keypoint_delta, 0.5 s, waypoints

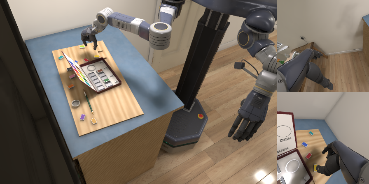R -210 773 970, 4 100 -2, -87 5 49, 30, tips 15 16 124, 15 78 125, 6 44 74, -10 40 66, -21 39 59. L 401 630 408, 0 100 0, 51 0 86, 96, tips 15 12 123, 21 -106 124, 4 -106 125, -13 -107 122, -28 -104 102. Base. Camera 877, 6 76 64, 100 -8 0

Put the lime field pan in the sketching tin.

R448477571505502522484500488t500500500m500500500r500500500l500501499 L500500500
